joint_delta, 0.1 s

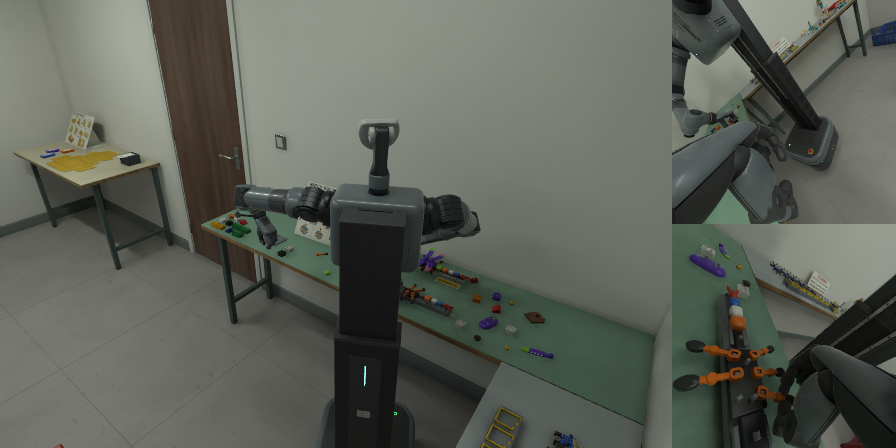R joints 53 34 -91 85 -91 86 44, 291 -75 809, 0 -1 -100, -95 -31 0, 1, tips 17 31 108, 24 51 108, 6 45 63, -14 43 56. L joints 33 82 -53 72 121 -94 -134, 396 522 923, -2 -2 -100, 59 81 -2, 13, tips 17 -26 108, 26 -67 109, 6 -44 74, -13 -40 67. Torso joints 757. Base. Camera -1152 -83 1889, 87 16 -46, 18 -98 0

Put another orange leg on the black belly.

R500500500500500500500505t500496499i500506499m500500502r500499502 L500500500500500500500501t500501500i500500500m500500499r500500500 B500500500
